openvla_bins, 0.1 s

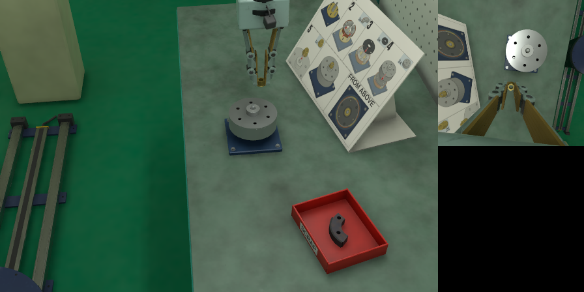R 110 -185 1488, 4 73 69, -100 6 -1, 18. Camera 999, -3 -73 -68

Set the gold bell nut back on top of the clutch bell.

125 131 115 129 109 109 0
